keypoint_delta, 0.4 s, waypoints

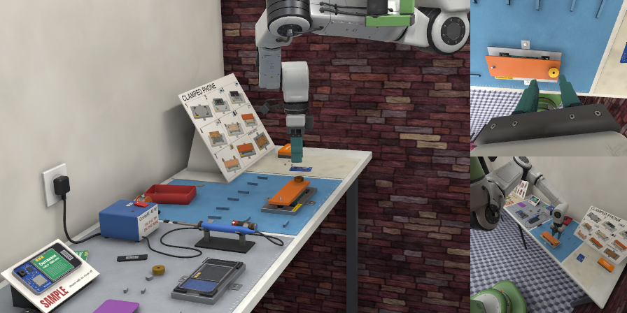R 149 514 1815, 0 100 0, 14 0 99, 42. Base. Camera 1448, -1 27 96, 100 4 0

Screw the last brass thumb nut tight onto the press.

R500500499499500500499500500 B501579499
